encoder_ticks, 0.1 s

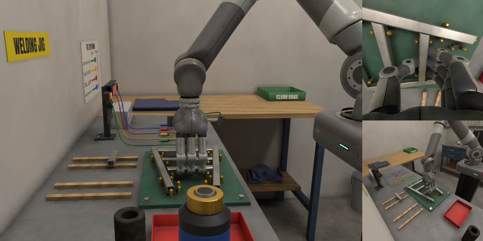R joints 58 38 40 121 -47 42 -95, 476 -161 48, -1 6 -100, -2 100 6, 15, tips 0 -19 175, 30 19 178, 0 19 178, -30 18 178. Torso joints 809. Base. Camera 548 740 417, -5 -97 -25, -100 5 0
2704,2476,2507,3422,1517,2526,972,15,0,-19,175,30,19,178,0,19,178,-30,18,178,809,0,0,2048

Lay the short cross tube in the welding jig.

2697,2482,2499,3424,1512,2514,982,0,0,-4,169,30,10,175,0,11,175,-30,9,174,809,0,0,2048
